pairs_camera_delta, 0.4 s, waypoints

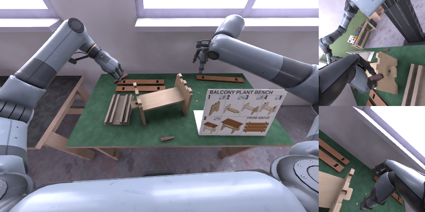R 212 -220 577, -1 59 80, -2 -80 59, 59, tips 17 -5 124, 28 97 126, 6 44 75, -13 40 67. L -219 -148 568, 15 38 91, -86 -40 32, 3, tips 16 -33 124, 25 -59 125, 6 -45 64, -14 -43 57. Base. Camera 1442, 0 -59 -81

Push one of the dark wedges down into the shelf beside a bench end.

R: position x=-44 y=-15 z=-16 rotation rx=-8.7 ry=+2.4 rz=+13.1 grip=-28 thumb thumb_x=+0 thumb_y=+21 thumb_z=+0 index index_x=-2 index_y=-18 index_z=-1 middle middle_x=+0 middle_y=+0 middle_z=+0 ring ring_x=+0 ring_y=+0 ring_z=+0 | L: position x=+68 y=-17 z=-5 rotation rx=+13.5 ry=+4.1 rz=-8.8 grip=-3 thumb thumb_x=+4 thumb_y=-15 thumb_z=-5 index index_x=-1 index_y=+15 index_z=-6 middle middle_x=+0 middle_y=+0 middle_z=-1 ring ring_x=+0 ring_y=+0 ring_z=-1
